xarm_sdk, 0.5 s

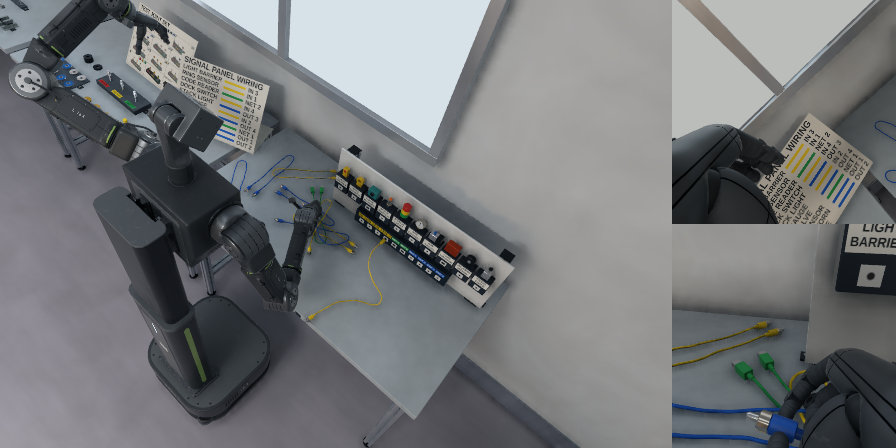R 507 -44 60, 14 61 -78, 98 -18 3, 3, tips 14 27 90, 16 49 92, 5 38 53, -9 36 47, -18 35 43. L 290 445 587, 0 0 -100, -100 0 0, 81, tips 13 10 103, 18 -89 104, 3 -90 105, -11 -90 102, -24 -88 86. Base. Camera -333 -715 1390, 52 32 -79, 65 -75 13
right.set_servo_cartesian([507.2, -43.8, 59.9, 177.5, -38.7, 81.3])
right.set_gripper_position(33)
right.move_thumb(14.1, 27.3, 90.3)
right.move_index(15.9, 48.5, 91.9)
right.move_middle(5.3, 37.6, 52.9)
right.move_ring(-8.8, 36.1, 46.9)
right.move_little(-18.1, 34.9, 42.7)
left.set_servo_cartesian([289.5, 444.5, 587.1, 179.9, -0.1, -90.0])
left.set_gripper_position(850)
left.move_thumb(12.6, 10.4, 103.3)
left.move_index(17.7, -89.0, 104.2)
left.move_middle(3.3, -89.5, 105.2)
left.move_ring(-10.5, -90.1, 102.1)
left.move_little(-23.7, -87.9, 85.7)
base.move(0.0, 0.0, 0.0)

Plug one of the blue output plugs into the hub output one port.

right.set_servo_cartesian([488.8, -175.2, 128.1, 189.6, -54.8, 62.8])
right.set_gripper_position(0)
right.move_thumb(16.2, 40.8, 84.3)
right.move_index(18.3, 36.5, 84.8)
right.move_middle(5.3, 37.6, 52.8)
right.move_ring(-9.0, 36.3, 46.6)
right.move_little(-17.8, 34.9, 42.7)
left.set_servo_cartesian([289.4, 444.8, 587.0, 179.9, -0.1, -90.0])
base.move(-0.1, -0.1, 0.0)
